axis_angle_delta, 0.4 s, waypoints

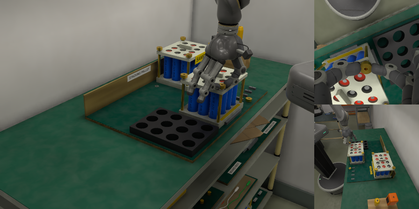R 404 146 157, 0 0 -100, 2 100 0, 17, tips 0 -23 157, 30 98 175, 0 18 159, -30 95 177. Base. Camera -393 843 623, 77 -45 -45, -50 -87 2

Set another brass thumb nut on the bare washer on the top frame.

position: 0.0 0.0 0.0; rotation: 0.00 0.00 -1.00 31.1; gripper: 1.9; thumb: 0.0 -0.2 0.0; index: 0.0 0.0 0.0; middle: 0.0 0.2 0.0; ring: 0.0 0.0 0.0
base: 0.0 0.0 0.0
